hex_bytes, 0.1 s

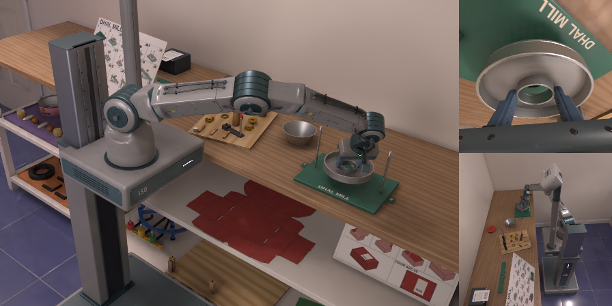R 409 852 1309, -3 87 50, -100 0 -5, 55. Base. Camera 929, 2 53 85, 100 -4 0

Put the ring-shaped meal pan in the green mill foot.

8107F383280080080097D800800800
